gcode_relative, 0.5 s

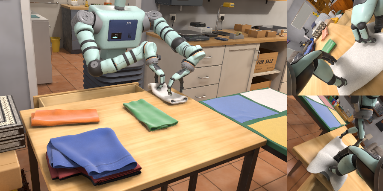R 507 22 831, 0 0 -100, 100 6 0, 9, tips 12 29 104, 17 50 105, 3 51 105. L 644 27 849, 5 0 -100, -5 100 0, 57, tips 13 -5 105, 17 -74 106, 4 -74 105. Base. Camera 1606 -762 1311, -78 50 -37, 51 86 6

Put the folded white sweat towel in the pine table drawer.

T1 G91 G1 X-0.7 Y-0.1 Z-0.6 A0.0 B0.0 C0.0 S0.0
T2 G91 G1 X2.5 Y-2.4 Z-29.7 A0.2 B0.9 C-0.5 S56.6
T2 M100 (thumb) 0.1 6.3 0.1
T2 M100 (index) 0.1 -4.7 0.0
T2 M100 (middle) 0.0 -2.5 0.0
